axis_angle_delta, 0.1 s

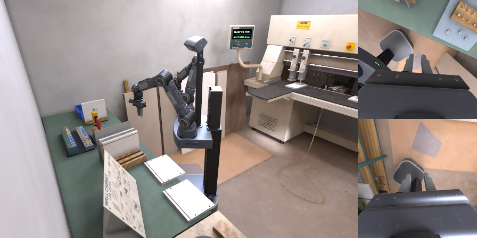R 151 -420 155, 0 0 -100, -71 -71 0, 34. L 442 37 221, 0 0 -100, 79 -61 0, 20. Base. Camera 76 1634 946, 3 -90 -43, -100 -3 -1

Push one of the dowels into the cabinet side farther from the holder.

right position: -0.3 -0.1 0.0; rotation: -0.04 -1.00 0.00 0.2
left position: -0.3 -0.1 0.1; rotation: -0.14 -0.99 0.02 0.2
base: 0.7 0.5 0.0
